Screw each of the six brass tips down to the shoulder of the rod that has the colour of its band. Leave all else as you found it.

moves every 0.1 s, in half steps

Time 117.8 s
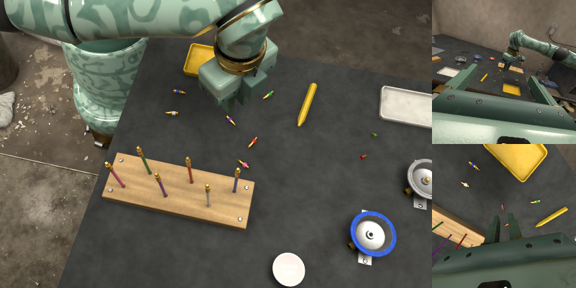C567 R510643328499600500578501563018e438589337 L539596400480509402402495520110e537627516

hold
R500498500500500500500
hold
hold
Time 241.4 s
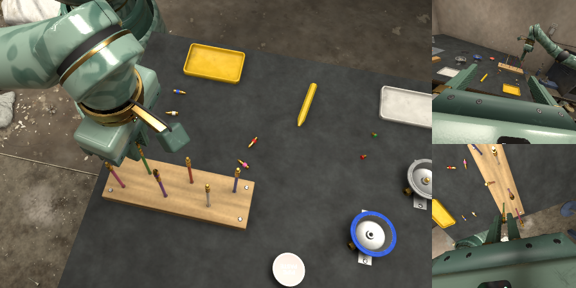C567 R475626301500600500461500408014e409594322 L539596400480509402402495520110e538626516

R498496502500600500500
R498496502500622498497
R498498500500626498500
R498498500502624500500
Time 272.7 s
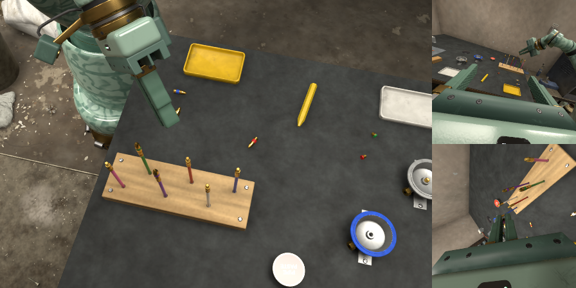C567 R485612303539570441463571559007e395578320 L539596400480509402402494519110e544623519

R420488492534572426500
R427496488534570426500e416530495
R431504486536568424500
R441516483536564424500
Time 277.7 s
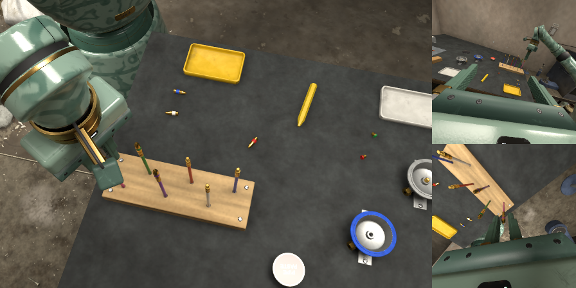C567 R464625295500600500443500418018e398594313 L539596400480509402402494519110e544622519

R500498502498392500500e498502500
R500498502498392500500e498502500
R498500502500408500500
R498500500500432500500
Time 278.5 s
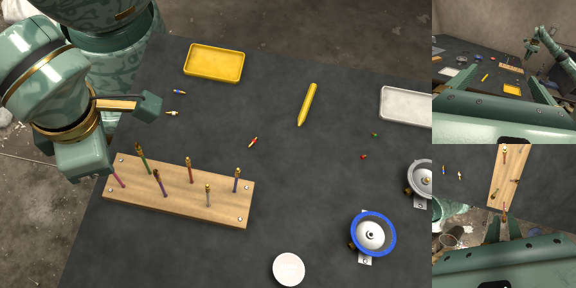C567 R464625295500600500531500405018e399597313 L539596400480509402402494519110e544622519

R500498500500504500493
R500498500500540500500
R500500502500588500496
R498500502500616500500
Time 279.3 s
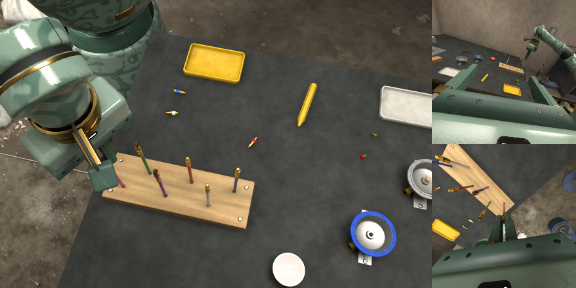C567 R464625295500600500423500436007e397587316 L539596400480509402402494519110e544622519

R498500500502624500500
R498500500502624500500
R498500500502622500500
R498500500502626500500e500486508
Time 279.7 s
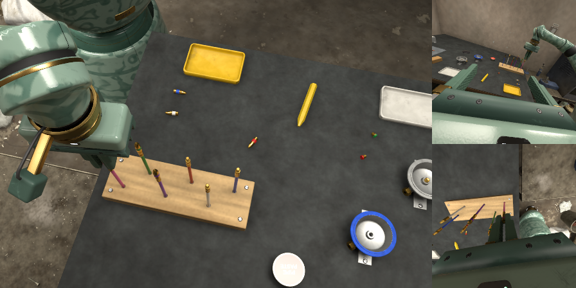C567 R464625295500600500402500521007e396580320 L539596400480509402402494519110e544622519

R498500500502624500500e498502500
R498500500502624500500e500504498
R498500500500624500500e500500500
R498500500500624500500e500500500
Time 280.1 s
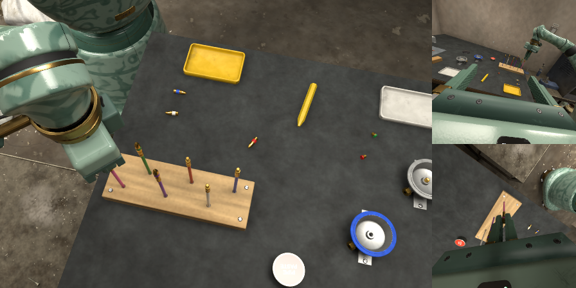C567 R464625295500600500454500589007e396580320 L539596400480509402402494519110e544622519

R496500500502624500500e498502500
R496500502502624498500e498502498
R496500502500624500500e498500500
R496500502500624500500e500500500
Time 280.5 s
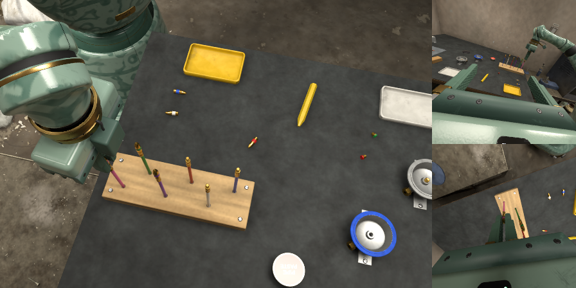C567 R464625295500600500541500591007e396580320 L539596400480509402402494519110e544622519

R498500502502624500500e500502500
R498500502502624498500e498500500
R498500502500624498500e498500500
R496500502500622498500e496500500
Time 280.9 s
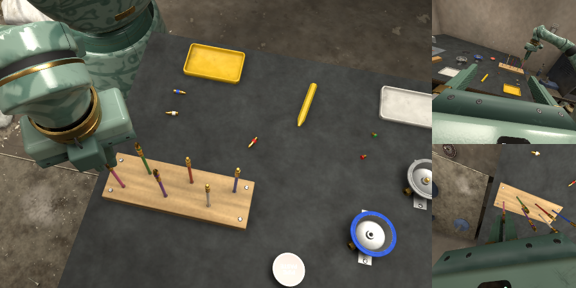C567 R464625295500600499597500525007e396579320 L539596400480509402402494519110e544622519

R498500502502624500500e500498502
R498500502502624498500
R498500502502620498500e501482510
R498500502500584500500
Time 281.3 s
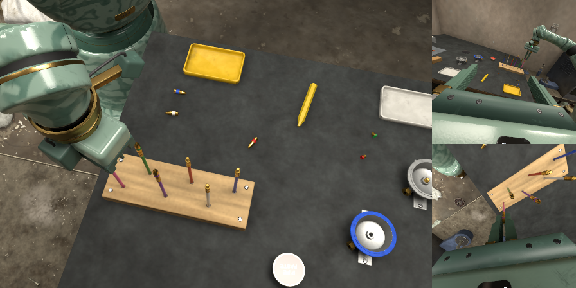C567 R464625295500600499586500449007e396577321 L539596400480509402402494519110e544622519

R498500502500536500500e500500500
hold
hold
R498500502500450500507
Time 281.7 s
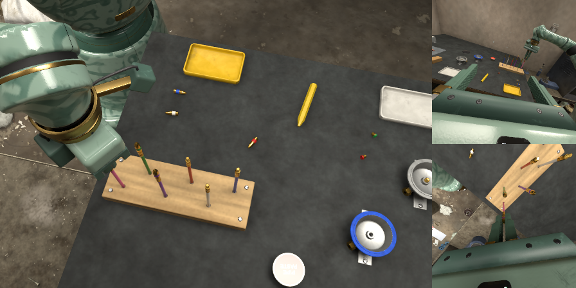C567 R464625295500600499570500428007e396577321 L539596400480509402402494519110e544623519

R498500502500400500500
R498500502500376500500
R500500502500376502500
R500500502500378502500
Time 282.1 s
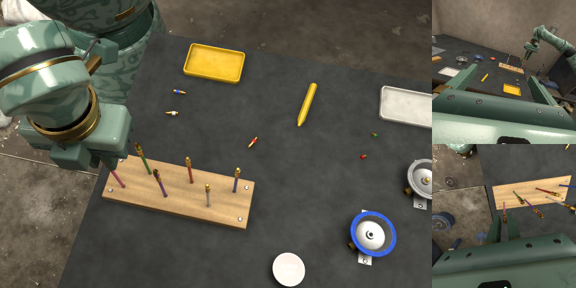C567 R464625295500600500600500499014e396584318 L539596400480509402402494519110e544623519

R500498500498376500500
R498498500498376500500
R498500502500376502500
R500500502500376502500
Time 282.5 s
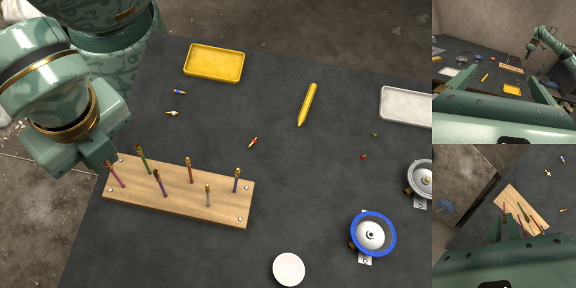C567 R464625295500600500564500577014e397591315 L539596400480509402402494519110e544623519

R500500500500376500500
R500500500498376500500e506516494
R498500502498376502500e504506498
R500498502498374502500e504500500
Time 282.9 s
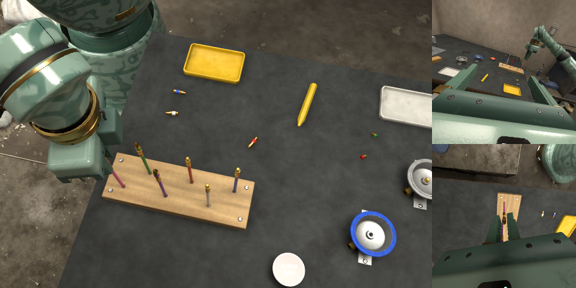C567 R464625295500600500490500600014e398595313 L539596400480509402402494519110e544622519

R500498502500376500500e498496502
R500500500500376500500e500500500
R498498500498376500500e498500500
R498498502498378500500e498500500
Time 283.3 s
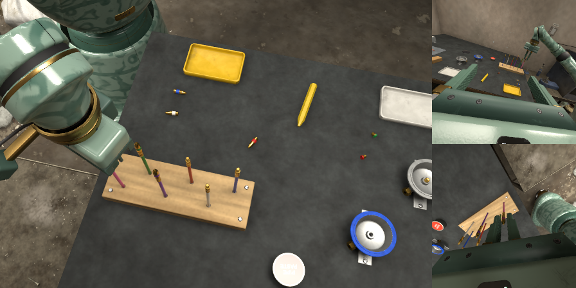C567 R464625295500600501411500545014e398595313 L539596400480509402402494519110e544622519

R498498502498376500500e496494502
R500500500498376500500e500500500
R500500500498376502500e502500500
R500498500500378502500e504500500
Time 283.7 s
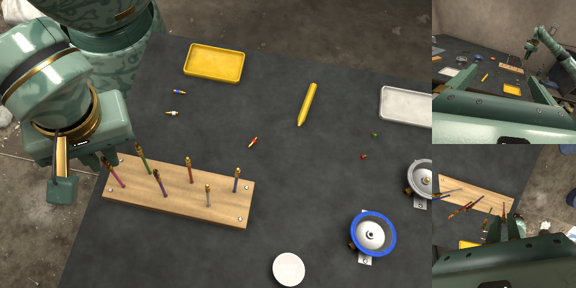C567 R464625295500600500405500468014e398595313 L539596400480509402402494519110e544622519

R498496502500378500500e498502500
R500498502500376500500e500500500
R500500500498376500500e498502500
R500500500498376500500e500506498
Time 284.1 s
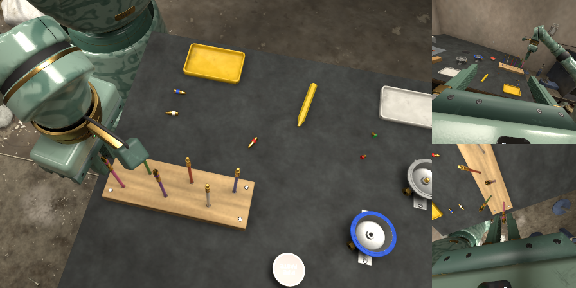C567 R464625295500600500476500403014e398595313 L539596400480509402402494519110e544622519

R498498502500384500500
R498500502500426500500e504510496
R500500500500472500500
hold
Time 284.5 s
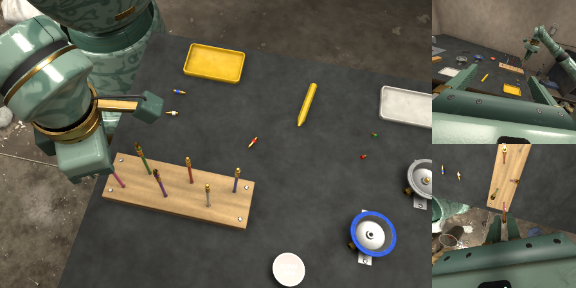C567 R464625295500600500531500405014e399596313 L539596400480509402402494519110e544622519

R500498502500500500500
R500498502500508500495
R498498502500550500500
R498498502500596500496
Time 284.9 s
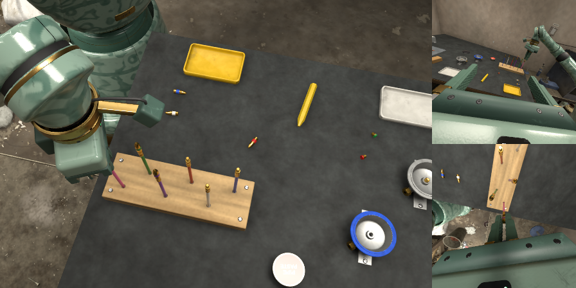C567 R464625295500600500517500401008e398595313 L539596400480509402402494519110e544622519

R498498502502618498497
R498498502502624498500
R498498502500626500500
R498498502500624500500
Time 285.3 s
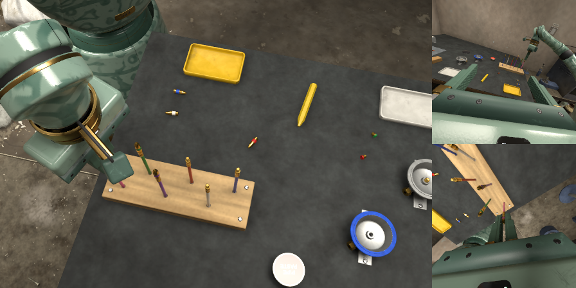C567 R464625295500600500436500423007e397588315 L539596400480509402402494519110e544622519

R498498500500626500500e493458520
R498498500502624500500
R498498500502626500500
R498498500500626500500e499482510
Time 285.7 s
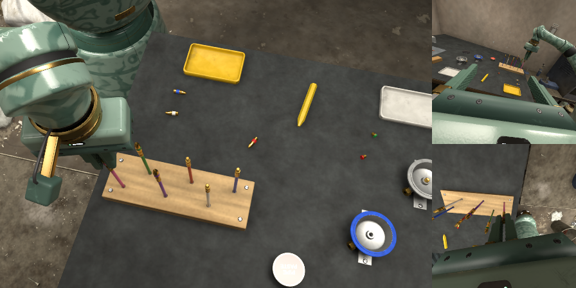C567 R464625295500600500400500502007e396581319 L539596400480509402402494519110e544622519

R498498500500626500500e500490506
R496498500500624500500e502492504
R496498500502624500500e500500500
R496498500502622500500e500504498
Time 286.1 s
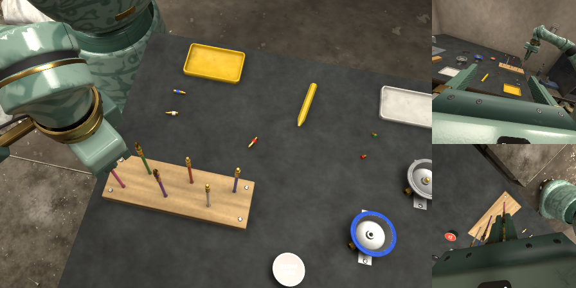C567 R464625295500600500440500580007e396579320 L539596400480509402402494519110e544622519

R496498500500624498500e498500500
R496498502500624500500e498498502
R496498502502624500500e500500500
R496498502502622500500e500500500
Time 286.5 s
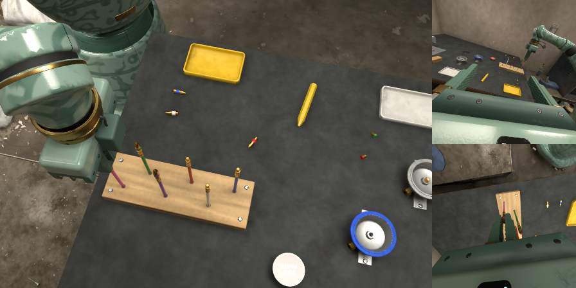C567 R464625295500600500524500597007e396579320 L539596400480509402402494519110e544622519

R496498502500624500500e500500500
R496498502500622500500e498502500
R496498502502622498500e498500500
R496498502502624498500e498500500
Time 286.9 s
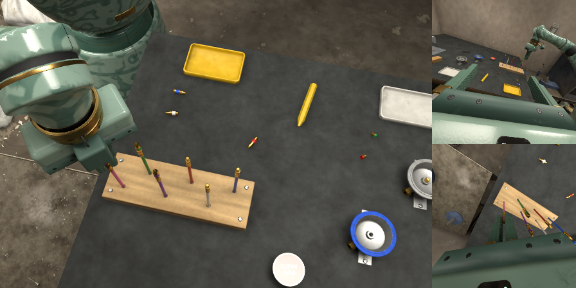C567 R464625295500600500591500541007e396579320 L539596400480509402402494519110e544623519

R496498502502622500500e502502498
R496498502502624500500e498498502
R498498504500626500500e502492504
R498498504500616500500
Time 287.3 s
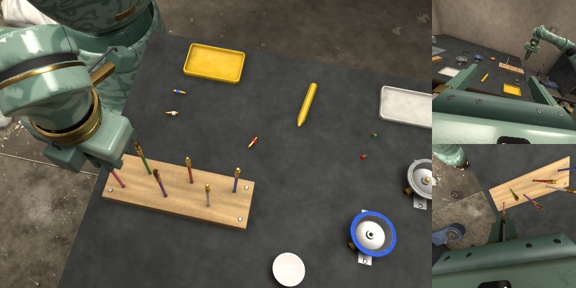C567 R464625295500600500589500455007e396579320 L539596400480509402402494519110e544622519

R498498502500574498500
R498498502500528498500
hold
hold
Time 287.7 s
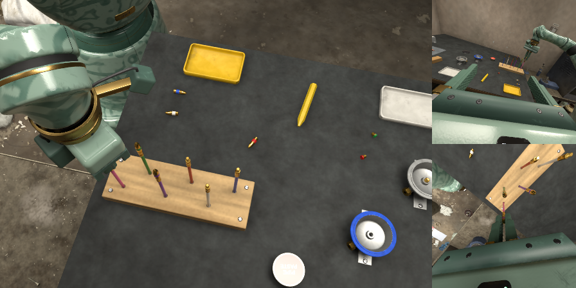C567 R464625295500600500569500428007e396577321 L539596400480509402402494519110e544622519

R498498502500448500507
R498498502500400502500
R498500502500376502500
R500500502500376500500
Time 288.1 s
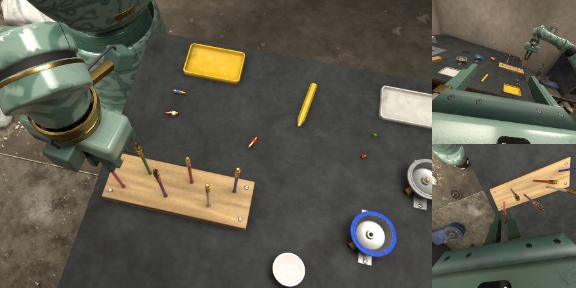C567 R464625295500600500594500466014e396581319 L539596400480509402402494519110e544622519

R500500502500378500500
R498498500498376500500
R498500500498374502500
R500500502498378502500
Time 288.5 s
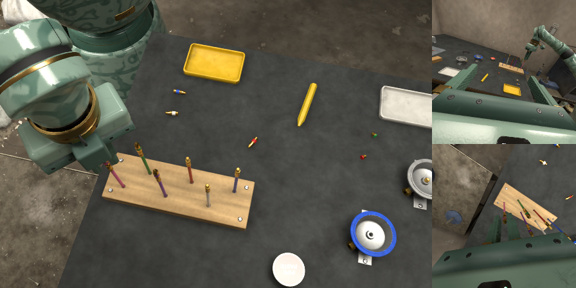C567 R464625295500600500585500553014e396589315 L539596400480509402402494519110e544622519

R500500502500378502500
R500498500500378500500
R500498500500378500500e504520494
R498500502498376502500e502506498
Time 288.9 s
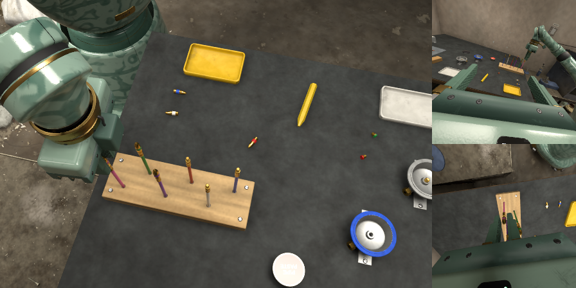C567 R464625295501600500502500600014e398595313 L539596400480509402402494519110e544622519

R498500502498376502500e500500500
R500498502498376500500e498502500
R500500500500378500500e500500500
R500498500498376500500e500500500
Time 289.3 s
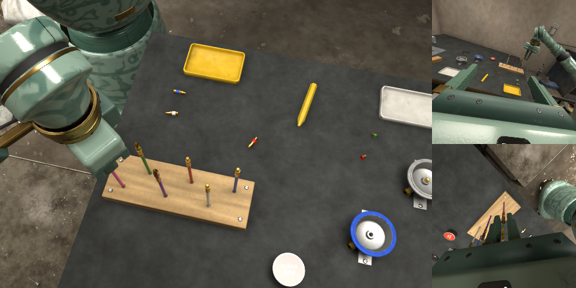C567 R464625295500600500423500563014e398595313 L539596400480509402402494519110e544622519

R498498502498376502500e502498500
R498500502498376502500e502496500
R500500500500378500500e500500500
R500498500500376500500e500502500
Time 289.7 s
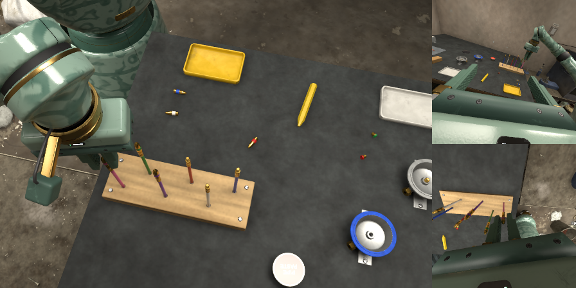C567 R464626295500600500402500480014e398595313 L539596400480509402402494519110e544622519

R498498502498376500500e498500500
R500498502498376500500e498502500
R498498500500376500500e500498500
R500500500500374500500e500500500
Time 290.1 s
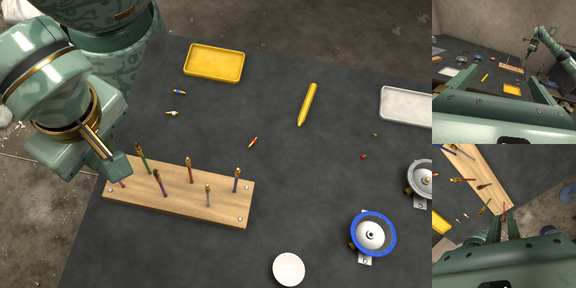C567 R464625295500600500454500411014e398595313 L539596400480509402402494519110e544622519

R500500502500374500500
R498498502498384500500
R498498500498428500500
R500498500500472500500
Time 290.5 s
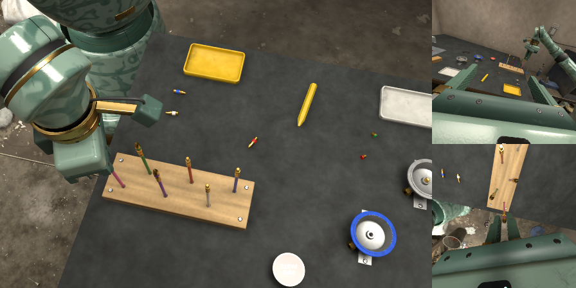C567 R464625295500600500528500404014e399598312 L539596400480509402402494519110e544622519

hold
hold
R500500500500550500495
R500500500500600500500
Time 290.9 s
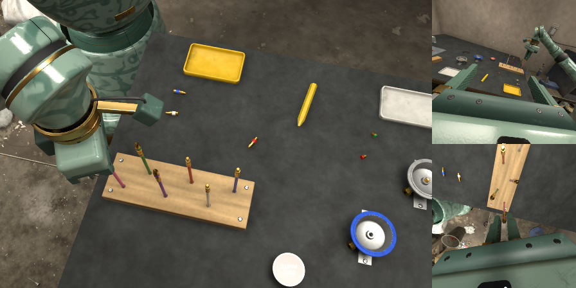C567 R464625295500600500519500402009e399598313 L539596400480509402402494519110e544622519

R498498500500622500497
R498498502500626500500e487456513
R498498502500624500500
R498498502500624500497
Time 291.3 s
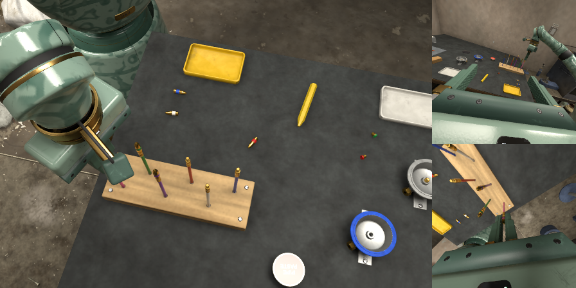C567 R464626295500600500435500424007e397589315 L539596400480509402402494519110e544622519

R498498502502622500500
R498498500502622498500
R498498500500622500500e497460520
R498498500500624500500
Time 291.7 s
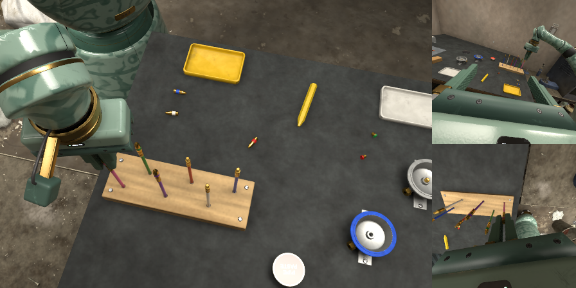C567 R464626295500600500400500503007e396582318 L539596400480509402402494519110e544622519

R498498500502624500500e499482510
R498498500502624500500e502500500
R498498500500622500500e500502500
R498498500500624500500e498498502
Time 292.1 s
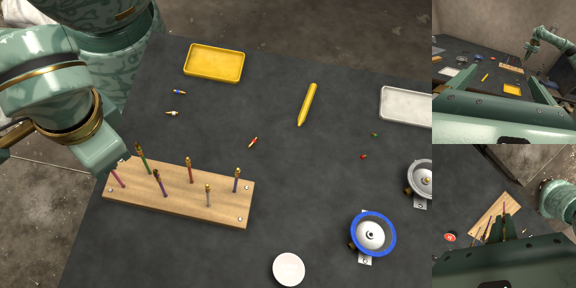C567 R464626295500600500440500580007e396580319 L539596400480509402402494519110e544622519

R496498500500624498500e498502498
R496498500500624498500e496500500
R496498502502622500500e500500500
R496498502502622500500e500496502
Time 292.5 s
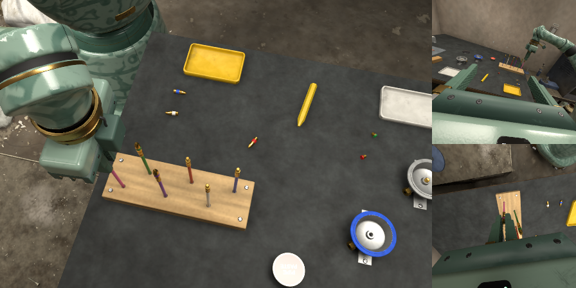C567 R464626295500600500525500597007e396580320 L539596400480509402402494519110e544622519

R496498502500624500500e500500500
R496498502500622500500e500500500
R496498502500622498500e498500500
R496498502500622498500e496500500
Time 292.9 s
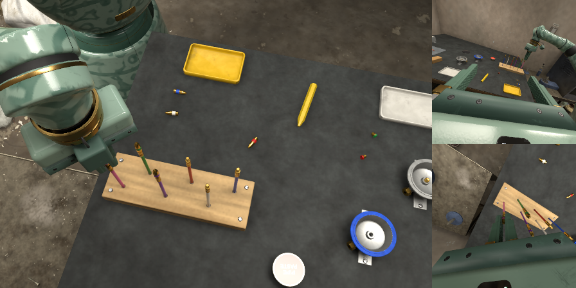C567 R464626295500600500591500541007e396579320 L539596400480509402402494519110e544622519

R496498502502624500500e500504498
R498498502502626500500e502500500
R498498502500624500500
R498498502500614498500
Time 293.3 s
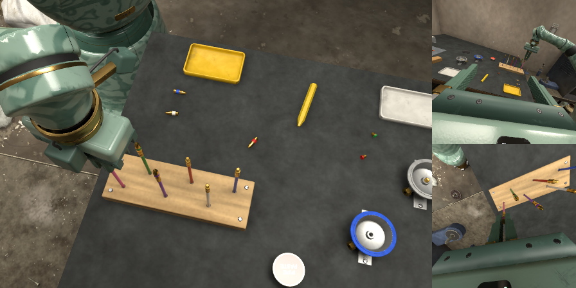C567 R464626295500600500589500455007e396578320 L539596400480509402402494519110e544622519

R498498502500574498500
R498498502500530500500
hold
hold
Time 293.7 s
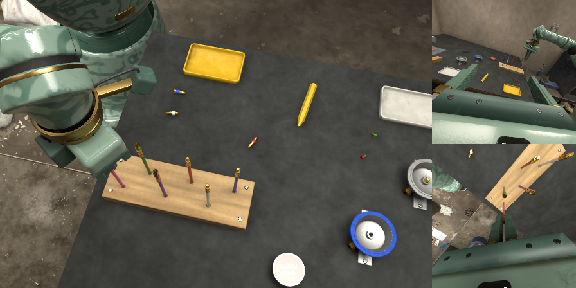C567 R464626295500600500569500428007e397576322 L539596400480509402402494519110e544622519

R498498502500448500507
R498498502500400500500
R498500502500378500500
R498500500500376502500
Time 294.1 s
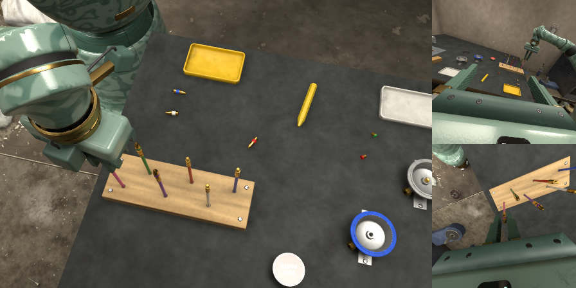C567 R464626295500600500597500476014e396580319 L539596400480509402402494519110e544622519

R500500500498374502500
R500498500498378500500
R500498502500378500500
R500500502500376502500e509542484
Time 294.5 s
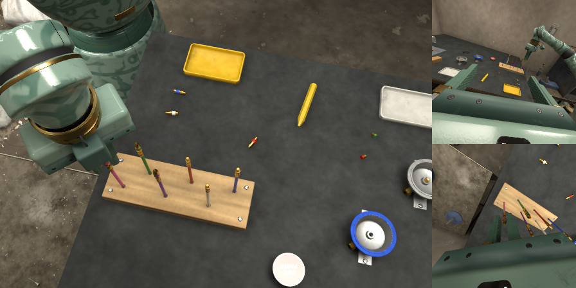C567 R464625295500600500579500561014e396588316 L539596400480509402402494519110e544622519

R498500502500376502500
R498500500500378502500
R498498500498378500500e506524492
R500500502498378500500e500508498
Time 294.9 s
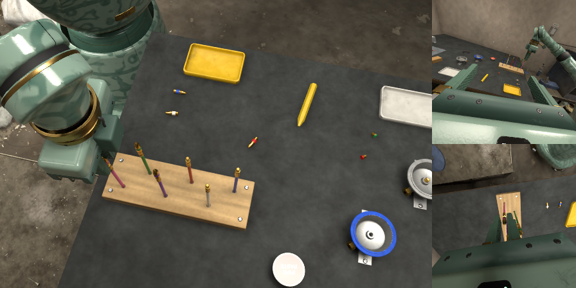C567 R464626295500600500512500599014e398595313 L539596400480509402402494519110e544622519

R500500502498378500500e500498500
R500498502498376502500e502500500
R500498500500376502500e504502500
R498498500500376500500e500500500
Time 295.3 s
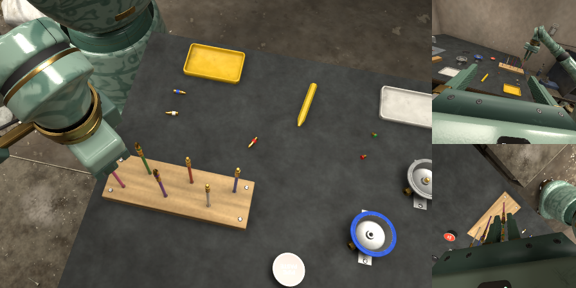C567 R464626295500600500423500564014e398595313 L539596400480509402402494519110e544622519

R498498502500376500500e496496502
R500500502498378500500e500498500
R500500502498376500500e500498500
R500498500498376500500e500500500
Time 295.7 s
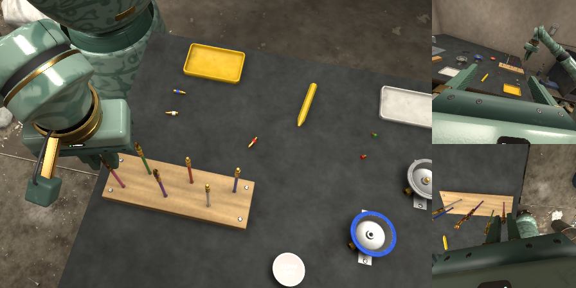C567 R464626295500600500402500480014e398595313 L539596400480509402402494519110e544622519

R498498500498376500500e498502500
R498500502500374500500e504502498
R498500500500376502500e502498500
R500498500498384500500e502496500
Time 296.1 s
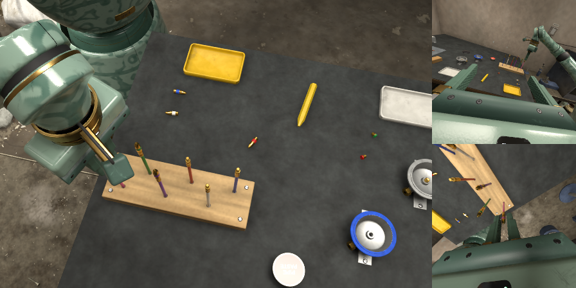C567 R464626295500600501445500417014e398595313 L539596400480509402402494519110e544622519

R500498502498426500500
R500498502500472500500
hold
hold
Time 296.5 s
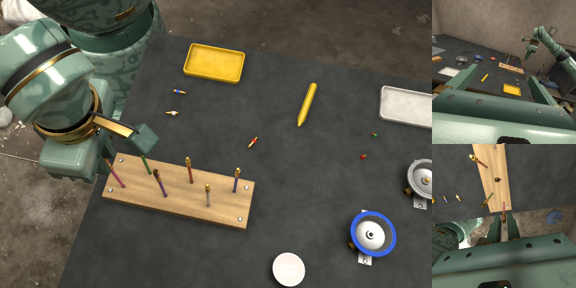C567 R464626295499600500486500401014e398595313 L539596400480509402402494519110e544622519

R498498500500550498495
R498496500500600498500
R498494500500624498497
R500496500500624498500
